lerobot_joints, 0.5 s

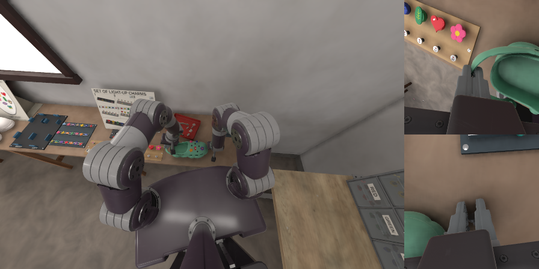R joints -6 30 85 70 15 -29 3, 375 -183 18, 42 -8 -91, -19 -98 0, 14. L joints -26 32 55 77 -49 32 60, 396 126 109, 8 41 -91, -19 -89 -42, 4. Torso joints 811. Base. Head -13 61. Camera 6 -15 889, 47 -11 -87, -23 -97 0
{"right_j1.pos": -6.2, "right_j2.pos": 30.1, "right_j3.pos": 84.6, "right_j4.pos": 69.8, "right_j5.pos": 14.6, "right_j6.pos": -29.4, "right_j7.pos": 2.7, "right_grip.pos": 15, "left_j1.pos": -25.9, "left_j2.pos": 31.7, "left_j3.pos": 55.1, "left_j4.pos": 77.3, "left_j5.pos": -49.2, "left_j6.pos": 32.2, "left_j7.pos": 60.0, "left_grip.pos": 4, "t1.pos": 810.7, "forward.pos": 0.0, "left.pos": 0.0, "turn_left.pos": 0.0, "pan.pos": -13.0, "tilt.pos": 60.9}

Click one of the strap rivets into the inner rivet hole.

{"right_j1.pos": -6.4, "right_j2.pos": 25.2, "right_j3.pos": 84.3, "right_j4.pos": 74.0, "right_j5.pos": 15.3, "right_j6.pos": -28.4, "right_j7.pos": 2.3, "right_grip.pos": 0, "left_j1.pos": -25.9, "left_j2.pos": 31.7, "left_j3.pos": 55.1, "left_j4.pos": 77.4, "left_j5.pos": -49.3, "left_j6.pos": 32.2, "left_j7.pos": 60.0, "left_grip.pos": 7, "t1.pos": 810.8, "forward.pos": -0.1, "left.pos": -0.1, "turn_left.pos": 0.0, "pan.pos": -13.1, "tilt.pos": 60.9}
